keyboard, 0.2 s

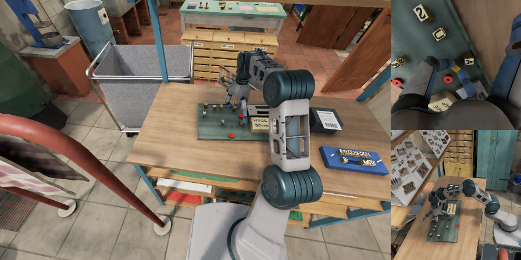R 216 607 631, 1 100 1, 98 -1 22, 14, tips 0 -16 159, 122 0 139, 0 17 159, -126 0 136. Base. Camera 651, 0 79 61, 100 0 0

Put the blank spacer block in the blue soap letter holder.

> x14 thumb 0 0 -2 middle 0 -1 -2
